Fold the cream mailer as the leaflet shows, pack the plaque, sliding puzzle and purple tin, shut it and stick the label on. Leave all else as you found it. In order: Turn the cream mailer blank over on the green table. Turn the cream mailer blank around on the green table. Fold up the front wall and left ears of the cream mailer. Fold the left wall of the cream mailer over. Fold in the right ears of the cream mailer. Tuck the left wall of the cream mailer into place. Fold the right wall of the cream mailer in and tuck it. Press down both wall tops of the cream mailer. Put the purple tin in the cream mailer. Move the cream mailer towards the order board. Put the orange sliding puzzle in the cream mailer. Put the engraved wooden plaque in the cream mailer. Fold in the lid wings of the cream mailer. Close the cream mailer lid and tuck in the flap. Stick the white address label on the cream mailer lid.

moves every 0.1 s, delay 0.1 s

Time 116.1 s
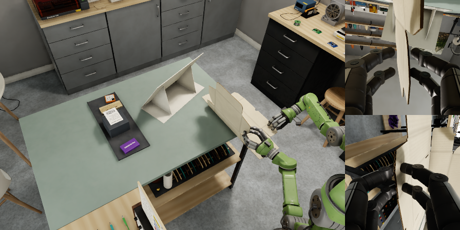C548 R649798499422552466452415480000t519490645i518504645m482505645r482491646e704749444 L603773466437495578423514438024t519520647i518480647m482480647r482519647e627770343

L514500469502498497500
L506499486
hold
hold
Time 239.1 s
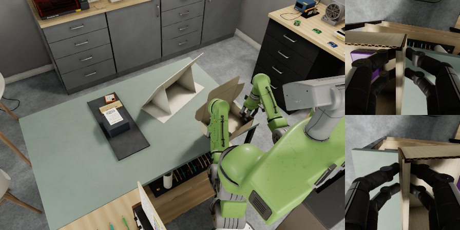C548 R606777498492599494421490439004t519491646i518511646m482511646r482490646e629733429 L558777461508599506421510439004t519509646i518489646m482489646r482509646e552736383

R475499491500502500500 L473499495500502500500
R472499490500502501500 L469499495501502500500
R469499490500502501500 L466498494501502500500
R467499489500503500500 L464499494500502500500
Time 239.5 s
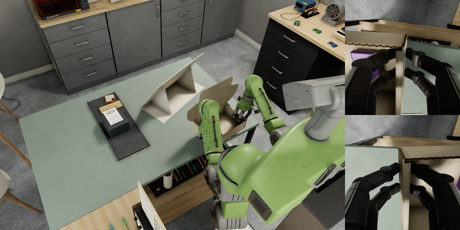C548 R596777495492599494419490442004t519491646i518511646m482511646r482490646e626732428 L547777460509599506419511442004t519509646i518489646m482489646r482509646e548736382

R466498489500503500500 L463499494500503501500
R466499489500502501500 L463499494
R466499489500502501500 L463499494501502500500
R468499489500503501500 L464499494500503500500
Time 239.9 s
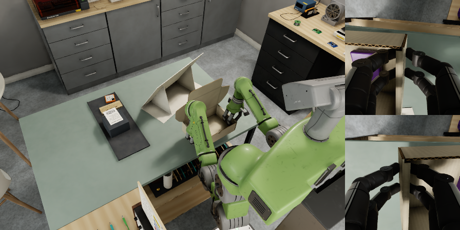C548 R581777492492599494417490445004t519491646i518511646m482511646r482490646e622731428 L531777458509599505417510445004t519509646i518489646m482489646r482509646e543736382

R469499489500503501500 L466499494
R471498490 L469498495501502501500
R474499491500502500500 L472499495501502500500
R478499492 L476499496500502500500
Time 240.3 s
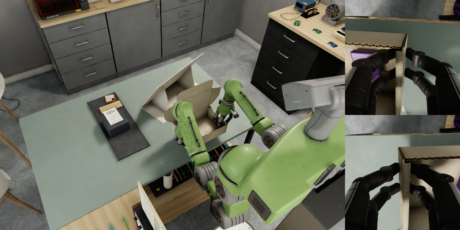C548 R569777488492599494416490447004t519491646i518511646m482510646r482490646e617730429 L517777456509599505415510448004t519509646i518489646m482489646r482509646e538735383

R482499493500502501500i500480491 L480499497
R487499495 L486499497
R492499497 L492499498501500501500
L497499499
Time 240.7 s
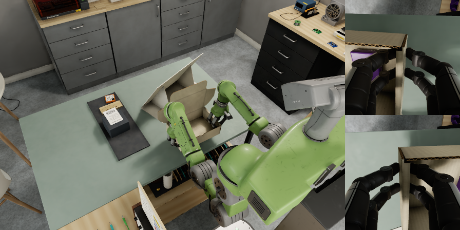C548 R561777486491599494414490450004t519491646i518511646m482510646r482490646e613729429 L509777456509599505415510449004t519510646i518490646m482489646r482509646e535734384

R500498498
L501498499500500500500
hold
hold
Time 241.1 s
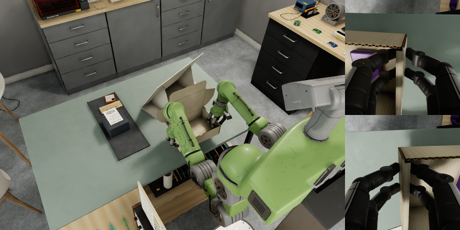C548 R561777486491599494414489450004t519491646i518511646m482510646r482490646e613729429 L509777455509599505414510450004t519509646i518489646m482489646r482509646e534735384

hold
B500498501
B499493501
B499488502
B498482503
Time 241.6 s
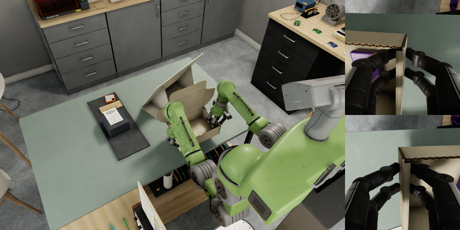C548 R562777487491599494414490449004t519491646i518511646m482510646r482490646e614729430 L509777456509599505414510449004t519509646i518489646m482489646r482509646e535735385

B498477504
B497472505
B497468505
B496463506
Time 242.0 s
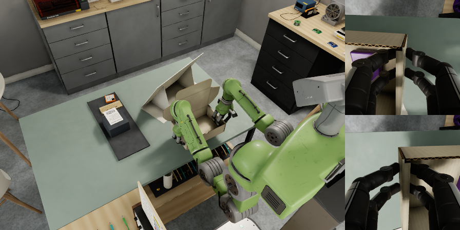C548 R570777490491599494415490448004t519491646i518511646m482510646r482490646e621729434 L518777459509599505415510448004t519509646i518489646m482489646r482509646e543734388

B496459507
B496455508
B495451509
B495447509
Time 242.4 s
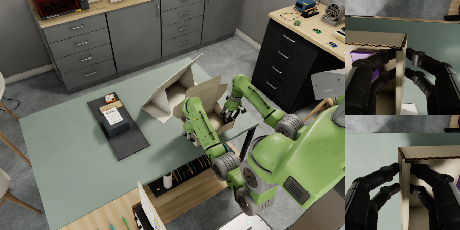C548 R583777497491599494416490447004t519491646i518511646m482510646r482490646e635729441 L532777465509599505416510447004t519509646i518489646m482489646r482509646e558735394

B495444510
B495441510
R501500500i500480490m500482492r500518492 B494438511
B493435511
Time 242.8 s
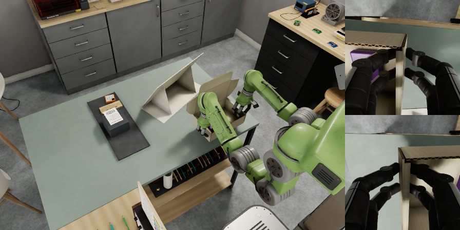C548 R601777507492599494418490444004t519491646i518511646m482510646r482490646e653729452 L550777473509599506418510444004t519509646i518489646m482489646r482509646e578735403

B493433512
B494432512
B494431512
B494430512
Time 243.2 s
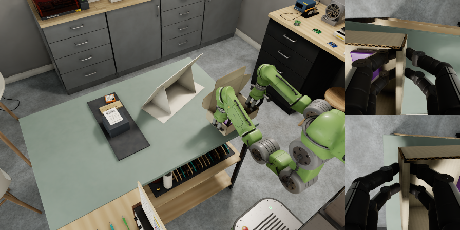C548 R621777519492599494420489441004t519491646i518511646m482510646r482490646e675729466 L572777483508599506420510441004t519509646i518489646m482489646r482509646e602734414

B493429513
B493428513
B493428512
B494429512
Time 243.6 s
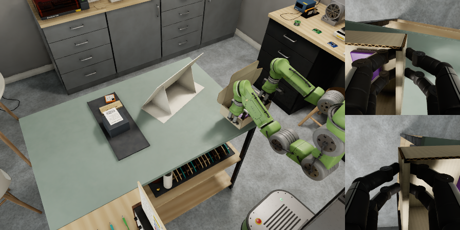C548 R642777532492599493422490438004t519491646i518511646m482510646r482490646e698729481 L594777495508599506422510438004t519509646i518489646m482489646r482509646e627734426

B494431512
B493432512
B493433512
B494435512
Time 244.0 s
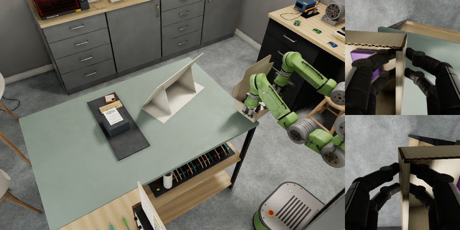C548 R662777546492599493424489436004t519491646i518511646m482510646r482490646e720729497 L616777507508600506424510436004t519509646i518489646m482489646r482509646e651734440

B495438511
B494441510
B494443509
B495447509
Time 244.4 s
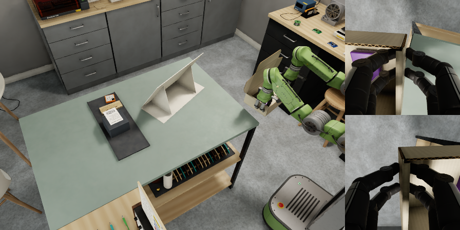C548 R680777559492599493426489433004t519491646i518511646m482510646r482490646e740729512 L635777519508600506426510433004t519509646i518489646m482489646r482509646e672734453

B496451509
B496455508
B496458507
B496462507
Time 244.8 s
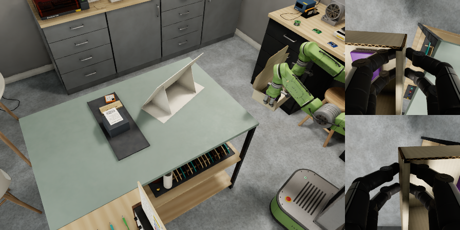C548 R693777570492599492428489432004t519491646i518511646m482510646r482490646e755729525 L649777528507600507428510432004t519509646i518489646m482489646r482509646e688734464

B496467506
B497472505
B498478504
B498483503
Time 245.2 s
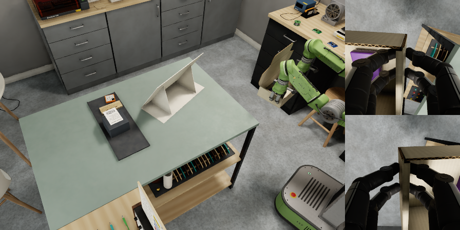C548 R702777577492599492429489430004t519491646i518511646m482510646r482490646e765729533 L659777535507600507429510430004t519509646i518489646m482489646r482509646e700734471

B499487502
B499492501
hold
B501499500
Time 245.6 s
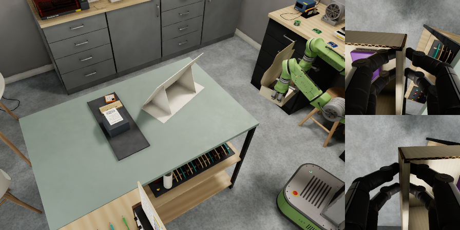C548 R705777580493599492429489430004t519491646i518511646m482510646r482490646e769729537 L662777537507600507429510430004t519509646i518489646m482489646r482509646e704734474

B504499500
B507498501
L500500501 B509497501
B512496501
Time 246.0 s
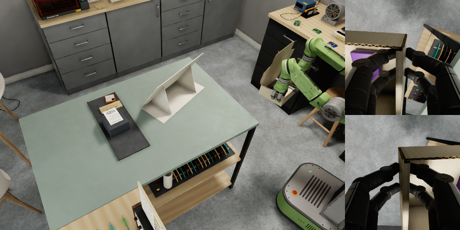C548 R704777580493599493429490430004t519491646i518511646m482510646r482490646e768729538 L661777538507599507429510430004t519509646i518489646m482489646r482509646e703734475

Le500505500 B514495501
B516494501
B519493501
B521492501
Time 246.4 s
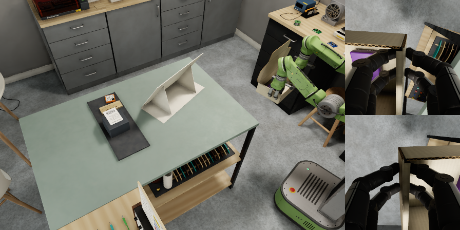C548 R701777587493599492430489430004t519491646i518511646m482510646r482490646e766729544 L658777544507599507430510430004t519509646i518490646m482489646r482509646e701735481

B523491502
B525491502
B528490502
B531489502
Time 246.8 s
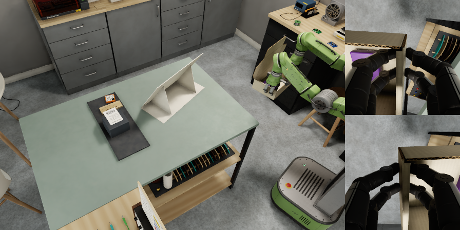C548 R696777596493599492430489429004t519491646i518511646m482510646r482490646e761729553 L653777553507599507430510429004t519509646i518490646m482489646r482509646e697735490

B533488502
B535488502
B536487502
Li500519491 B538486503
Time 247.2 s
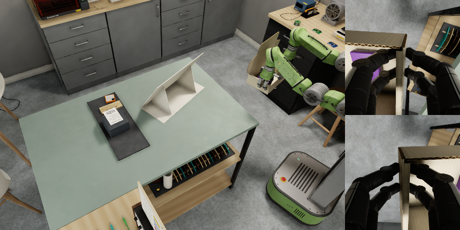C548 R689777609493599492430489429004t519491646i518511646m482510646r482490646e754729566 L646777566507599507430510429004t519509646i518490646m482489646r482509646e690735502

B540486503
B543485503
B545484503
B546483503
